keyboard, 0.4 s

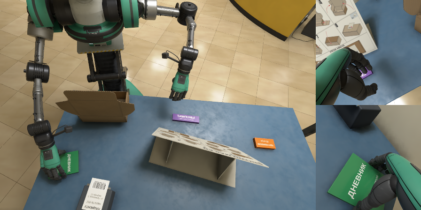R -408 837 174, 0 100 -1, 26 -1 -97, 96, tips 15 -13 123, 21 103 125, 4 102 125, -13 103 122, -28 98 106. L 105 705 508, -13 98 16, 13 -14 98, 32, tips 15 -24 124, 21 -71 125, 4 -71 125, -13 -71 122, -28 -73 109. Base. Camera 1631, 4 85 52, 100 -4 0

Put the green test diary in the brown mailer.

R> r39 s1 x10
